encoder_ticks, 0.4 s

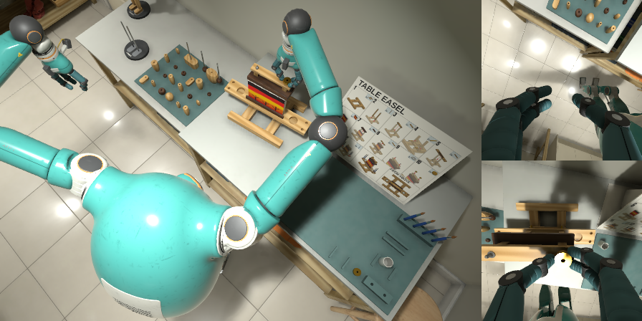R joints 129 59 -84 67 -72 102 -41, 590 -215 288, 1 -2 -100, -19 -98 1, 19, tips 0 -18 145, 12 17 146, -12 19 146. L joints 81 121 -36 110 -59 104 -67, 341 441 302, 0 0 -100, 0 -100 0, 30, tips 0 25 146, 12 -23 147, -12 -23 147. Torso joints 415. Base. Camera -25 -278 1102, 33 13 -93, 32 -95 -2
3514,2716,1096,2814,1227,3210,1580,19,0,-18,145,12,17,146,-12,19,146,2967,3424,1638,3301,1380,3232,1289,30,0,25,146,12,-23,147,-12,-23,147,415,0,0,2048

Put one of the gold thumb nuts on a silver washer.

3537,2712,1040,2797,1264,3192,2144,4,0,-15,144,12,15,146,-12,15,145,2966,3423,1637,3302,1378,3230,1289,30,0,25,146,12,-23,147,-12,-23,147,416,0,0,2048
